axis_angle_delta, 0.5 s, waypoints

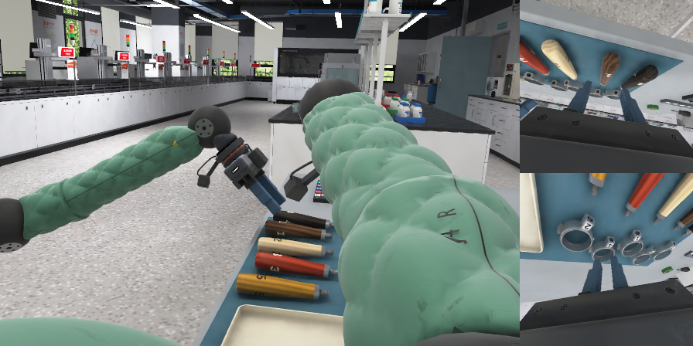R 928 -1 988, 50 10 -86, -1 99 11, 17. L 912 284 952, 55 -42 -72, 60 80 0, 52. Camera 492 -494 1218, 43 88 -22, 90 -43 3

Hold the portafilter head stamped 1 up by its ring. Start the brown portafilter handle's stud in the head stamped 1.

right position: 7.5 11.9 -3.0; rotation: -0.25 0.73 -0.63 19.5
left position: 0.0 -0.2 0.0; rotation: 0.18 -0.96 -0.20 0.1
